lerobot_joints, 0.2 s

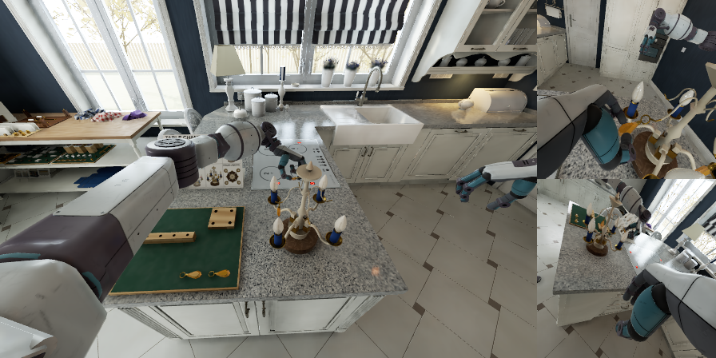R joints 78 70 -62 74 115 -81 -67, 665 -556 278, 0 -1 -100, 38 93 -1, 46, tips 21 25 153, 30 91 154, 6 92 154. L joints 88 21 -91 46 141 -83 -38, 744 37 191, -68 -22 -70, -33 94 3, 10, tips 24 -35 133, 26 -78 135, 9 -55 82. Torso joints 556. Base. Head 13 40. Camera 128 19 697, 75 17 -64, 22 -98 0
{"right_j1.pos": 78.5, "right_j2.pos": 70.0, "right_j3.pos": -62.0, "right_j4.pos": 74.2, "right_j5.pos": 114.5, "right_j6.pos": -80.5, "right_j7.pos": -67.0, "right_grip.pos": 39, "right_thumb_x.pos": 21.2, "right_thumb_y.pos": 24.8, "right_thumb_z.pos": 153.3, "right_index_x.pos": 29.5, "right_index_y.pos": 91.5, "right_index_z.pos": 154.5, "right_middle_x.pos": 5.7, "right_middle_y.pos": 91.7, "right_middle_z.pos": 154.3, "left_j1.pos": 88.0, "left_j2.pos": 21.4, "left_j3.pos": -90.8, "left_j4.pos": 46.2, "left_j5.pos": 140.9, "left_j6.pos": -83.0, "left_j7.pos": -38.4, "left_grip.pos": 9, "left_thumb_x.pos": 24.4, "left_thumb_y.pos": -35.2, "left_thumb_z.pos": 133.4, "left_index_x.pos": 26.2, "left_index_y.pos": -77.5, "left_index_z.pos": 135.5, "left_middle_x.pos": 8.6, "left_middle_y.pos": -54.7, "left_middle_z.pos": 81.8, "t1.pos": 556.0, "forward.pos": 0.0, "left.pos": 0.0, "turn_left.pos": 0.0, "pan.pos": 12.6, "tilt.pos": 39.5}

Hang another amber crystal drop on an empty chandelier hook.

{"right_j1.pos": 78.5, "right_j2.pos": 70.0, "right_j3.pos": -62.0, "right_j4.pos": 74.3, "right_j5.pos": 114.5, "right_j6.pos": -80.5, "right_j7.pos": -67.0, "right_grip.pos": 39, "right_thumb_x.pos": 21.1, "right_thumb_y.pos": 24.9, "right_thumb_z.pos": 153.3, "right_index_x.pos": 29.5, "right_index_y.pos": 90.8, "right_index_z.pos": 154.7, "right_middle_x.pos": 5.8, "right_middle_y.pos": 91.8, "right_middle_z.pos": 154.3, "left_j1.pos": 88.0, "left_j2.pos": 21.4, "left_j3.pos": -90.8, "left_j4.pos": 46.3, "left_j5.pos": 140.9, "left_j6.pos": -82.9, "left_j7.pos": -38.4, "left_grip.pos": 6, "left_thumb_x.pos": 24.7, "left_thumb_y.pos": -37.8, "left_thumb_z.pos": 132.3, "left_index_x.pos": 26.4, "left_index_y.pos": -74.3, "left_index_z.pos": 134.2, "left_middle_x.pos": 8.6, "left_middle_y.pos": -54.7, "left_middle_z.pos": 83.6, "t1.pos": 556.0, "forward.pos": -0.1, "left.pos": 0.0, "turn_left.pos": 0.0, "pan.pos": 12.4, "tilt.pos": 39.5}
